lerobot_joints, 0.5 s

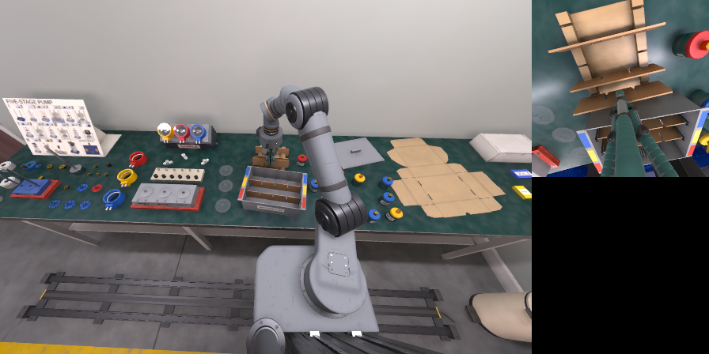R joints 11 -35 46 85 -16 58 -15, 603 146 73, -1 0 -100, 41 -91 0, 7. Torso joints 740. Base. Head 0 54. Camera 13 169 764, 58 0 -81, 0 -100 0
{"j1.pos": 11.2, "j2.pos": -35.5, "j3.pos": 45.5, "j4.pos": 85.1, "j5.pos": -15.6, "j6.pos": 58.3, "j7.pos": -15.4, "grip.pos": 6, "t1.pos": 740.3, "forward.pos": 0.0, "left.pos": 0.0, "turn_left.pos": 0.0, "pan.pos": 0.0, "tilt.pos": 54.4}

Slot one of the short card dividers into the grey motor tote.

{"j1.pos": 10.0, "j2.pos": -36.4, "j3.pos": 34.9, "j4.pos": 86.8, "j5.pos": -19.3, "j6.pos": 69.1, "j7.pos": -23.4, "grip.pos": 0, "t1.pos": 740.3, "forward.pos": 0.0, "left.pos": 0.0, "turn_left.pos": 0.0, "pan.pos": -0.1, "tilt.pos": 54.4}
